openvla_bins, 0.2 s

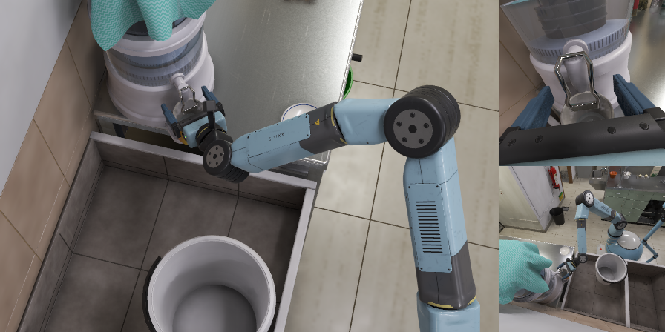R -149 -150 1719, -46 -63 63, 88 -43 21, 94. Camera 1649, 2 -41 -91

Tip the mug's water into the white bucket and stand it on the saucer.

129 133 134 116 129 112 254
